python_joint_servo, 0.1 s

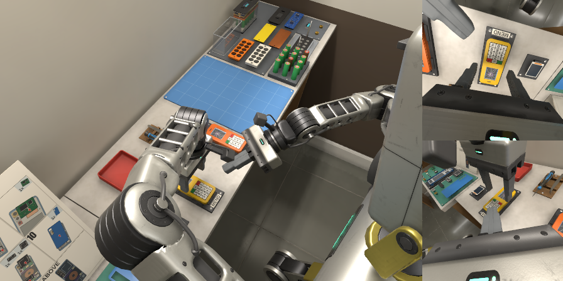R joints 49 61 -59 135 -117 39 11, 392 -59 93, 42 76 -50, 87 -49 0, 0. L joints 117 7 -123 86 122 -65 75, 453 7 64, 0 0 -100, -19 98 0, 65. Torso joints 304. Base. Camera 160 307 759, 38 -48 -79, -76 -65 3
right.servo_j([0.848, 1.059, -1.031, 2.355, -2.048, 0.681, 0.184])
right.gripper.move(0.000)
left.servo_j([2.041, 0.116, -2.155, 1.498, 2.127, -1.138, 1.305])
left.gripper.move(0.065)
torso.move(0.304)
base.move(0.000, 0.000, 0.000)

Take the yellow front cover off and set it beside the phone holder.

right.servo_j([0.846, 1.023, -1.038, 2.334, -2.072, 0.692, 0.191])
left.servo_j([2.030, 0.116, -2.160, 1.500, 2.118, -1.128, 1.308])
